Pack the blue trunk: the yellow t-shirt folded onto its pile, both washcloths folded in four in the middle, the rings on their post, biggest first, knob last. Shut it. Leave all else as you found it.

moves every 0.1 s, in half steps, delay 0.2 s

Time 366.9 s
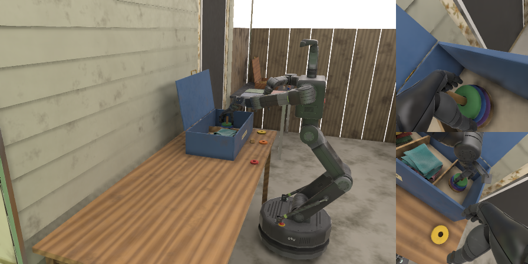C518 R628649841520598493409521535087t515496624i521598625m504598625r488598622l472598606e695598895 L562678851500600500570500428090t515505625i521400625m504400625r488400621l473402605e602615759

L502482498
L500462498
L500444498
L500426494
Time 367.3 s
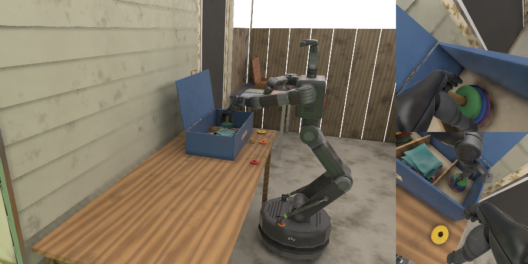C518 R628649841520598493409521535087t515496624i521598625m504598625r488598622l472598606e695598895 L562677851500600500570500428093t515507625i521400625m504399625r488400621l473400605e602615759

L503412490
L505412484500498498500t500499500i500501500m500502500e473450476
L506426472498496498500t500495501i500504501m500503501
L507444454498494498500t501500500i500501500m500501501r500501500l500501500
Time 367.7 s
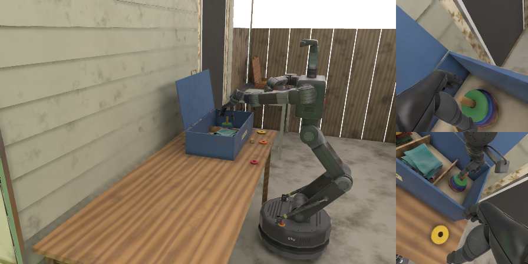C518 R628649841520598493409521535087t515496624i521598625m504598625r488598622l472598606e695598895 L562663851500600500570500428093t515507625i521400625m504399625r488400621l473400605e598608756

L506458432498494498500t500496501i500503501m500502501
L504464410498492498500t500501499i500500499m500501500r500502500
L501470394498492498500t500498500i500501500
L501476390498492496500t500494501i500503501m500502500r500502500l499498499e462482395
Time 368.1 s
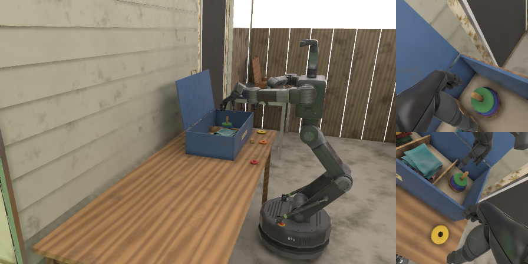C518 R628649841520598493409521535087t515496624i521598625m504598625r488598622l472598606e695598895 L563651843500600499572499431088t515505625i521402626m504401626r488400621l473403606e591601747

L503484390498492496500t500501500i499500500m500500499
L503488392496492496500t500497500i500503500m500501500l499498499
L502490396496490498500t500503499i500498499
L500492400496490496500m500501500r500502500l499498499
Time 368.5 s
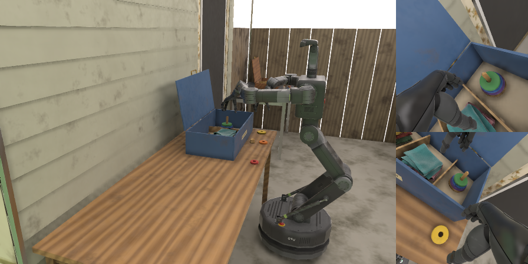C518 R628649841520598493409521535087t515496624i521598625m504598625r488598622l472598606e695598895 L564646823502600499576498435082t515501626i521404626m504403625r488402621l473404607e583599727

L500496402498492496500t500496500i500501500m500503500l499498499
L500498402498492496500t500502500i500499500m501500500l499499500e502496410
L500496402498492498500t500495500i500503500m500501500e505492412
L498496400498490498500t500501499i500501500m500501500r500501500e510490410
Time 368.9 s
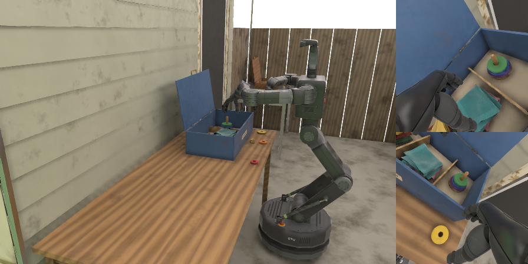C518 R628649841520598493409521535087t515496624i521598625m504598625r488598622l472598606e695598895 L564644803504600497580495440083t515502625i521403626m504404625r488404621l473406607e581598710

L498498400498490496500t500498500
L500496400498492496500t500493500i500504500m500504500r500502500l500501500
L502496404496492496500t500499500i500499500m500501500
R502504500500500502500 L502498402496492498500t500495500i500502500m500501500r500502500
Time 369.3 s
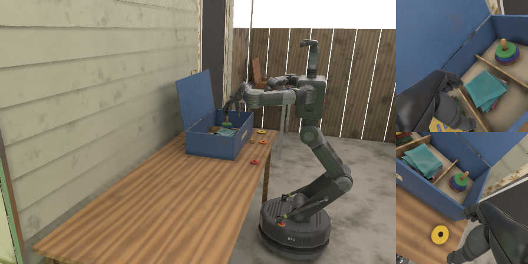C518 R628649841520598493409521535087t515496624i521598625m504598625r488598622l472598606e695598895 L563643784505600497583494445079t515500625i521405626m504406625r488405621l472404607e583597692

R502508500 L504500402498490498500t500503500l500502501
R504516498500500502500 L506500404498490498500t500501500i500499500m500501500r500502500l500501501e539492418
R504522498502500504500 L508500406498492496500t500496500i500501500m500503500
R504530498502500506500 L510500406498492496500t500502500i500499500m500501500
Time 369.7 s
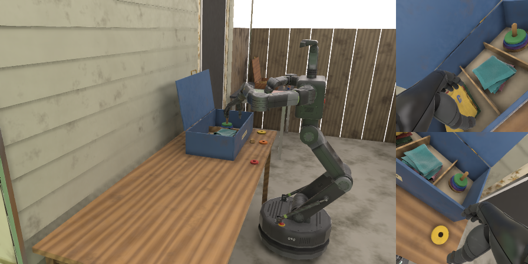C518 R628649841519598493408520535087t515496624i521598625m504598625r488598622l472598606e695598895 L564642765507600496586492450074t515496625i521407626m504407625r488407621l472406607e589597675

R504534498502500506500 L514502407498492496500t500497500i500503500m500501500
R504538498502500506500 L518504403496492496500t500502500i500501500m500501500r499501500l500501500
R504538498504500506500e506510500 L522506401496492496500i500499500m500501500
R504538500504500506500e504508498 L524508401498492496500t500495500i500502500m500503500r500502500l500501500
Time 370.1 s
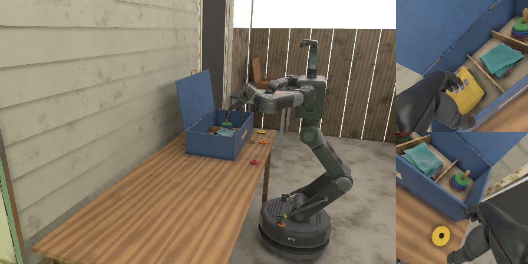C518 R629654841516599494408517535087t515496624i521598625m504598625r488598622l472598606e697600895 L565642746510599496589490455074t515497625i521407626m504409625r488408621l472407608e598596659

R504538500504500506500 L528510402498494496500t500502500i500499500m499500500
R504540500502500506500 L532514404496494494500t500498500i500502500m500501500r500502500l500501501
R502540500502500506500 L534516408496494494500t500502499
R502538500502500506500 L535520418498492496500t500499499i500503499
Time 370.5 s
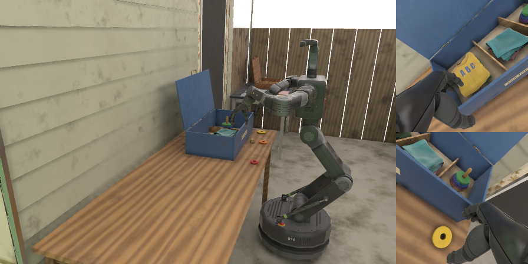C518 R629662841512599496407513535087t515496624i521598625m504598625r488598622l472598606e698602894 L570643727512599495591487460069t515494625i521409626m504411625r488409621l472408608e612595644

R502540500502500506500 L535524426t500501500i500500499m500501500
R502540500502500506500 L536536434500496502500t500493500i500504500m500503500
R502540500504500506500 L536552440502498506500t499500500i500501500m500501500
R500538500504500506500 L537572446504498508500t500501500
